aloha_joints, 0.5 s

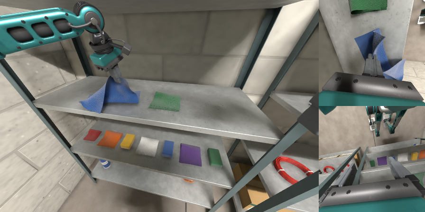R joints 135 55 -84 122 136 -109 77, 260 -200 1145, 0 0 -100, 0 100 0, 94. L joints 118 54 -99 95 -85 87 -64, 521 283 1071, 33 0 -94, -91 25 -32, 2. Torso joints 141. Camera 126 18 1233, 81 17 -57, 21 -98 0
[2.066, 0.935, -1.735, 1.652, -1.486, 1.526, -1.118, 0.02, 2.348, 0.959, -1.471, 2.135, 2.378, -1.903, 1.343, 1.00, 0.141]

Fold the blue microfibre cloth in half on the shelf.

[1.971, 0.777, -1.787, 1.384, -1.482, 1.431, -1.017, 0.00, 2.347, 0.958, -1.471, 2.134, 2.379, -1.904, 1.343, 1.00, 0.141]
